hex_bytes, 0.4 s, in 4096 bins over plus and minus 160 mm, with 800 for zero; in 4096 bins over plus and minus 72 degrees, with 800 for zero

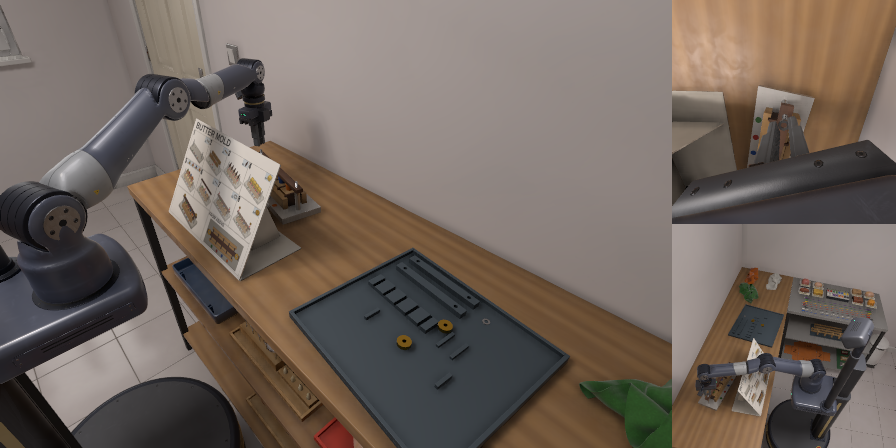R -260 503 1219, 0 100 0, 49 0 87, 15. Base. Camera 649, 0 57 82, 100 0 0

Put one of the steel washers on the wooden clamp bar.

7E481787D800800800E43800800800
